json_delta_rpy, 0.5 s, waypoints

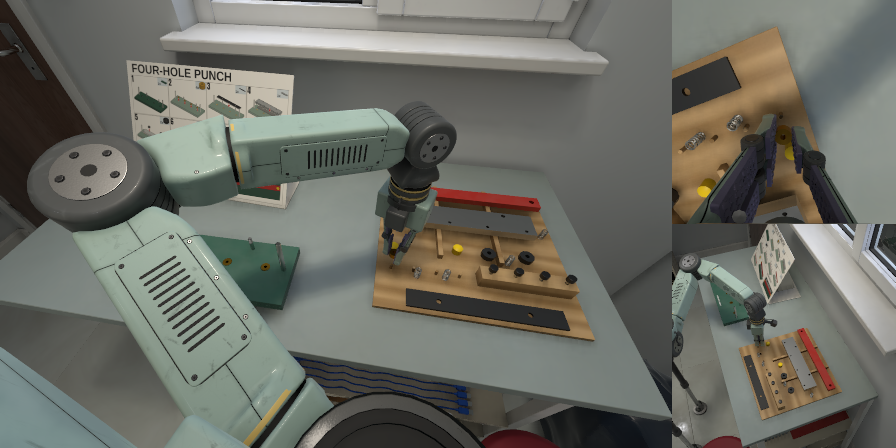R 600 85 55, 0 0 -100, 8 100 0, 15. Base. Camera 228 34 505, 62 30 -73, 43 -90 0

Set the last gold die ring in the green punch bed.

{"arm": {"position": {"x": -34.5, "y": 79.3, "z": 71.6}, "rotation": {"roll": -0.1, "pitch": 0.1, "yaw": -14.6}, "grip": 0.08}, "base": {"forward": -0.2, "left": 0.1, "turn_left": 0.0}}
